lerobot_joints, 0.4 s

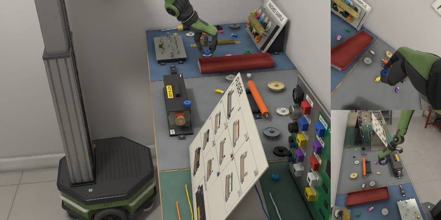R joints -55 126 113 -26 129, 474 -368 165, 1 0 -100, 100 -7 1, 9, tips 15 31 124, 16 65 125, 7 44 63, -10 43 56. Torso joints 827. Base. Camera 158 -1817 843, 8 84 -53, 99 -14 -6
{"j1.pos": -54.6, "j2.pos": 126.3, "j3.pos": 113.2, "j4.pos": -26.3, "j5.pos": 129.4, "grip.pos": 9, "thumb_x.pos": 15.2, "thumb_y.pos": 30.5, "thumb_z.pos": 123.8, "index_x.pos": 15.6, "index_y.pos": 65.1, "index_z.pos": 125.2, "middle_x.pos": 6.8, "middle_y.pos": 44.0, "middle_z.pos": 63.1, "ring_x.pos": -10.3, "ring_y.pos": 42.5, "ring_z.pos": 56.3, "t1.pos": 826.9, "forward.pos": 0.0, "left.pos": 0.0, "turn_left.pos": 0.0}

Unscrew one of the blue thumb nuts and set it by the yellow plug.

{"j1.pos": -54.8, "j2.pos": 126.4, "j3.pos": 113.2, "j4.pos": -26.5, "j5.pos": 129.5, "grip.pos": 0, "thumb_x.pos": 16.3, "thumb_y.pos": 43.0, "thumb_z.pos": 120.7, "index_x.pos": 17.5, "index_y.pos": 51.1, "index_z.pos": 121.2, "middle_x.pos": 6.8, "middle_y.pos": 44.0, "middle_z.pos": 63.0, "ring_x.pos": -10.3, "ring_y.pos": 43.0, "ring_z.pos": 55.8, "t1.pos": 778.6, "forward.pos": 0.1, "left.pos": 0.0, "turn_left.pos": 0.0}
